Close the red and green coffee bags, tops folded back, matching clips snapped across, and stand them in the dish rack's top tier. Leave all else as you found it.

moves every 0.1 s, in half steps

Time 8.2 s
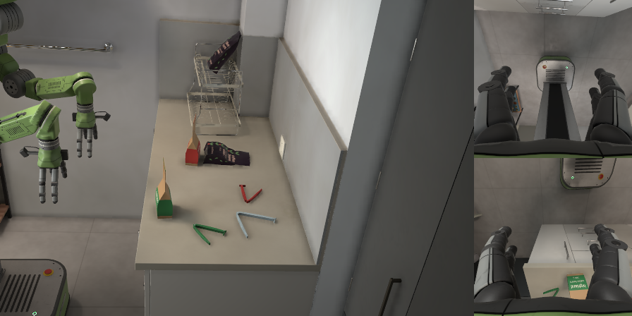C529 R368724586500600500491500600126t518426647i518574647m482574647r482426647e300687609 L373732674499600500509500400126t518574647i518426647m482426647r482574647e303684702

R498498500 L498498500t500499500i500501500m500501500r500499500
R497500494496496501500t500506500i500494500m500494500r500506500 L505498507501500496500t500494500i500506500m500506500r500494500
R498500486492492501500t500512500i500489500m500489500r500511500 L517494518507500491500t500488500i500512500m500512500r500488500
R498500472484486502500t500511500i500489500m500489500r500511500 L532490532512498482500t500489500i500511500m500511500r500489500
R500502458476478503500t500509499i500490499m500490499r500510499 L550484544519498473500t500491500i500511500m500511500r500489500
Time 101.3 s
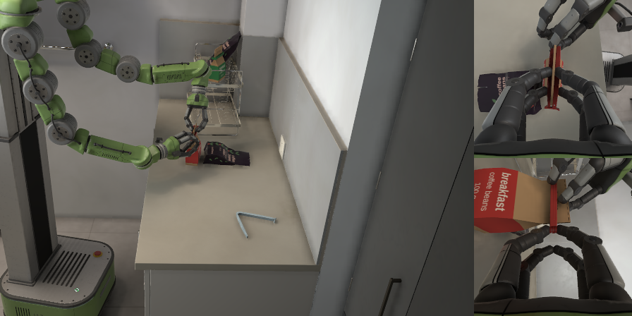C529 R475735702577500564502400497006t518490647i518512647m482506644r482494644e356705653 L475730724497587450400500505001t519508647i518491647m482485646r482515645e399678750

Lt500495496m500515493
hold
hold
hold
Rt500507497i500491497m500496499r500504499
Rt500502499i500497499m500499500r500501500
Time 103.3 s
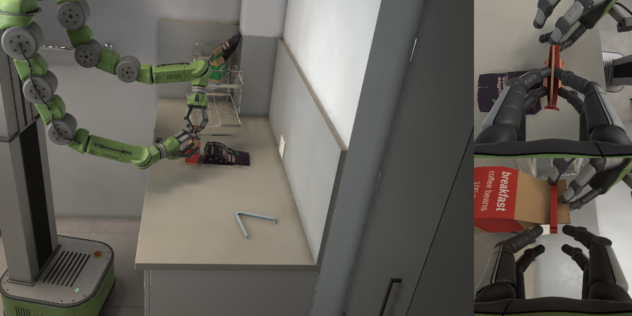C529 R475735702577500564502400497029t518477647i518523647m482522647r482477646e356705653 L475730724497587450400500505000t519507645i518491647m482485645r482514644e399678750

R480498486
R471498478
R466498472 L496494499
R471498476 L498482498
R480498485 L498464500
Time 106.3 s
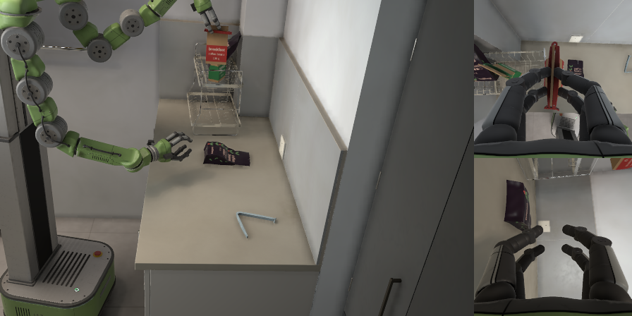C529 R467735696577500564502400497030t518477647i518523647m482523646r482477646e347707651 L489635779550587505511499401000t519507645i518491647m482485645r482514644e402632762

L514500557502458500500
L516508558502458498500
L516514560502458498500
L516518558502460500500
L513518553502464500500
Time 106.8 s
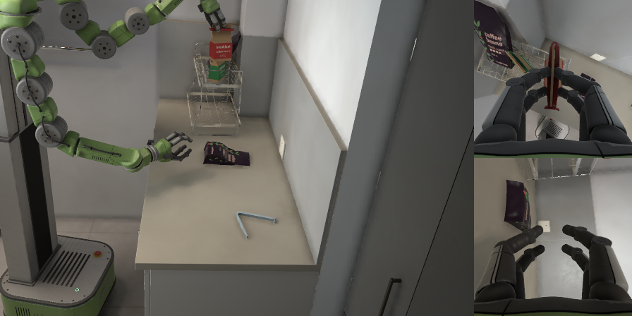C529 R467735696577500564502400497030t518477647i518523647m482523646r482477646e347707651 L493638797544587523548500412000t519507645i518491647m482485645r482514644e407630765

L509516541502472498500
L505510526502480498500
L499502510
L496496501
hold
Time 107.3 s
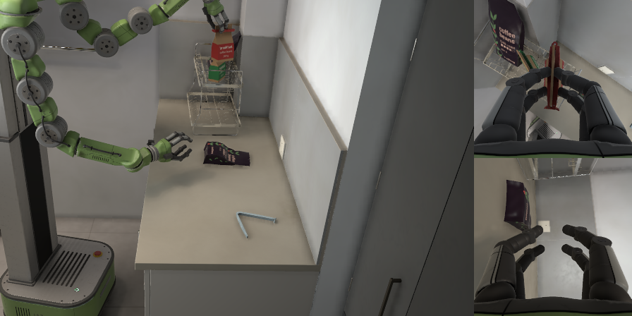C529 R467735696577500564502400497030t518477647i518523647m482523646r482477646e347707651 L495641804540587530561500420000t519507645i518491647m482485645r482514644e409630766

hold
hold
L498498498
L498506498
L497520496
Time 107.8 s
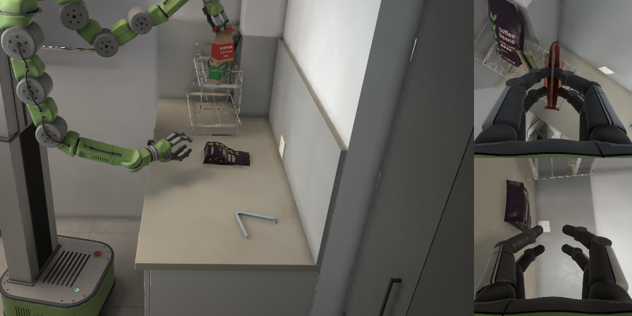C529 R467735696577500564502400497030t518477647i518523647m482523646r482477646e347707651 L495641804540586530560500420000t519507645i518491647m482485645r482514644e409631766

L496536497
Re504498499 L496552497500498500500e498546498
L497562496
L497568494
L497566494
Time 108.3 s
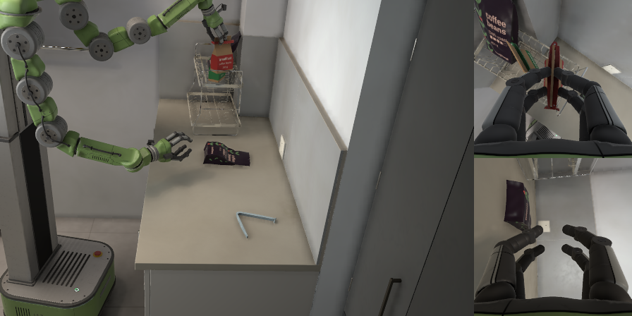C529 R467735696577500564502400497030t518477647i518523647m482523646r482477646e347707651 L496656803540587530561500421000t519507645i518491647m482485645r482514644e407642765

L495562495
L496556497
L496544497
L497534496
L497528496
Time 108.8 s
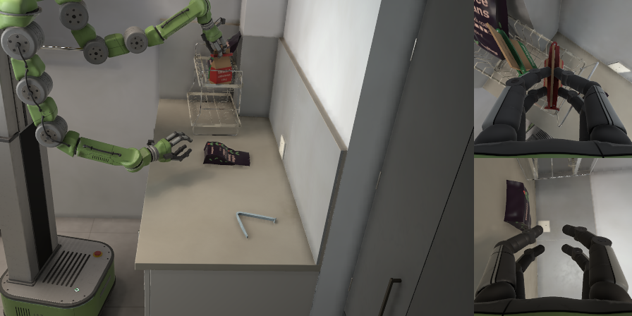C529 R467735696577500564502400497030t518477647i518523647m482523646r482477646e347707651 L496670803540587531561500421000t519507645i518491647m482485645r482514644e404651764

L496522497
L496520499
L496514499
L498506498
hold
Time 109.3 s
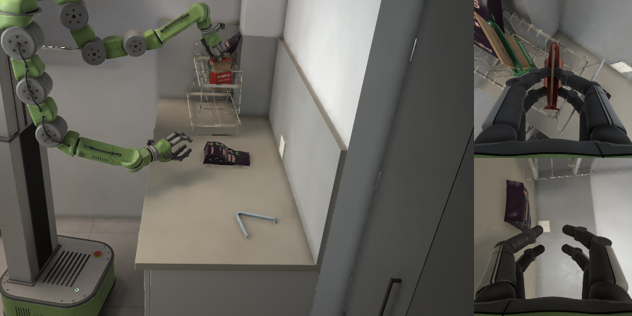C529 R467735696577500564502400497030t518477647i518523647m482523646r482477646e347707651 L496675803540586531561500421000t519507645i518491647m482485645r482515644e403654764

hold
hold
Lt500501501i500501500m500508497r500493498
Lt500501500i500501500m500501500r500499500
Li500499500m500499500r500501500
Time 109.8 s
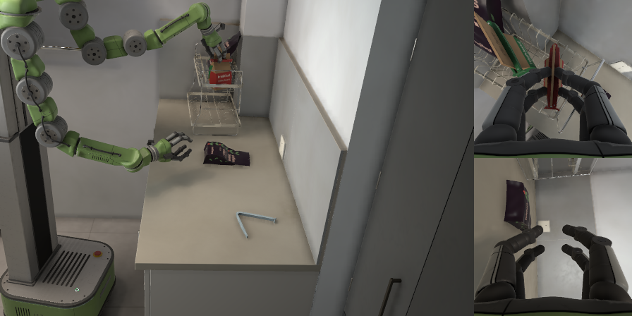C529 R467735696577500564502400497030t518477647i518523647m482523646r482477646e347707651 L496675803540586531561500421002t519508646i518491647m482485646r482515645e403654764

Lt500501500i500498500m500499500r500501500
Lt500502500i500497500m500498500r500502500
Lt500503500i500496500m500498500r500502500
Lt500511500i500488499m500491500r500510500
Lt500517501i500483499m500486500r500515501
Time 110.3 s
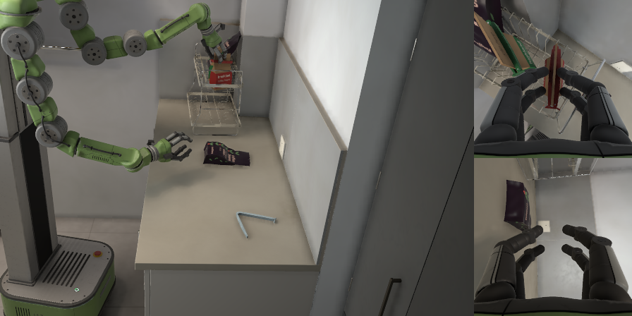C529 R467735696577500564502400497030t518477647i518523647m482523646r482477646e347707651 L496675803540587530561500421012t519513645i518485647m482480646r482520645e403654764

Lt500517501i500484500m500486501r500516501
Li500490500m500492501r500509501
Lm500498500r500503500
Lm500501500r500499500
Lt500501500r500497500
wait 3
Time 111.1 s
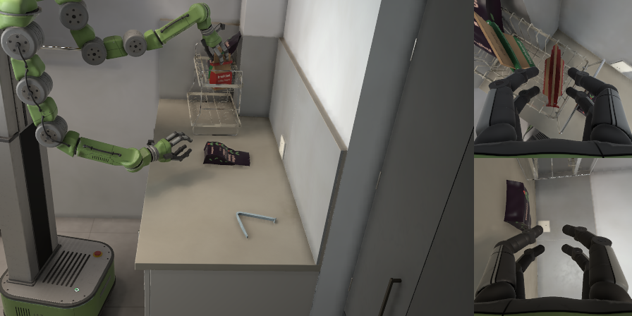C529 R467735696577500564502400497030t518477647i518523647m482523646r482477646e347707651 L496675803540587531561500421045t519530646i518470647m482469647r482531646e403654764

L496490499
L496480497
L493464495
L491450495
L483440494498500498500
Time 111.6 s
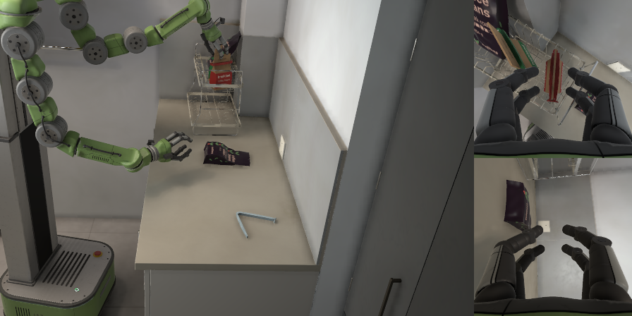C529 R467735696577500564502400497030t518477647i518523647m482523646r482477646e347707651 L495667802540586530561499421045t519531646i518470647m482469647r482531646e404650764

L469442494495500495500
L450446501495500493500
L431454509497500494500e463502507
L425460514500500500500e465502507
L431470515503500506500e474498503
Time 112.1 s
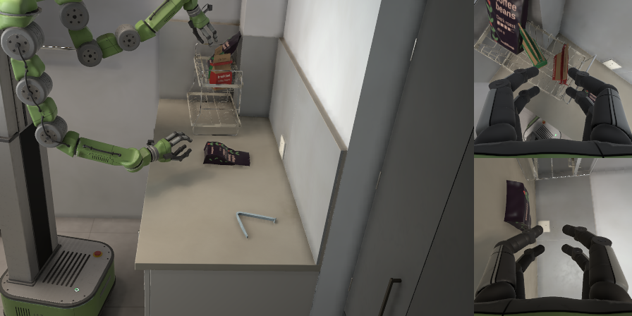C529 R467735696577500564502400497030t518477647i518523647m482523646r482477646e347707651 L480655804543585529561496421045t519531646i518470647m482469647r482531646e396649765

L447480513503500508500
L463488509503498508500
L479492507
L490496501
hold
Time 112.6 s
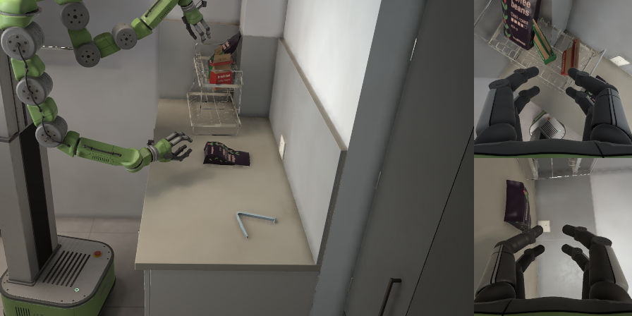C529 R467735696577500564502400497030t518477647i518523647m482523646r482477646e347707651 L473653806540587530562499421045t519531646i518470647m482469647r482531646e393648765

hold
hold
hold
L496498497
hold
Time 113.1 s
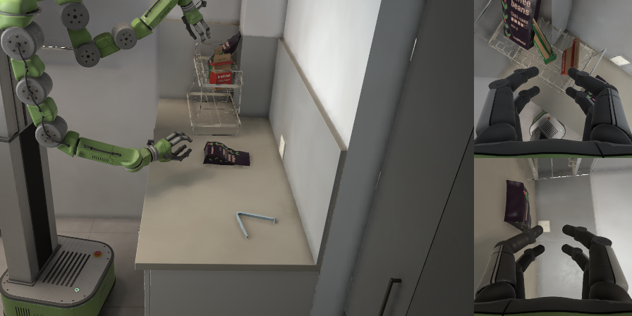C529 R467735696577500564502400497030t518477647i518523647m482523646r482477646e347707651 L473653806540587530562499421045t519531646i518470647m482469647r482531646e393648765

hold
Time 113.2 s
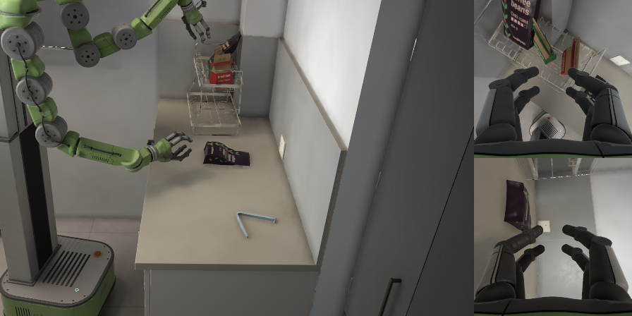C529 R467735696577500564502400497030t518477647i518523647m482523646r482477646e347707651 L473653806540587530562499421045t519531646i518470647m482469647r482531646e393648765

hold
hold
hold
hold
hold
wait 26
done
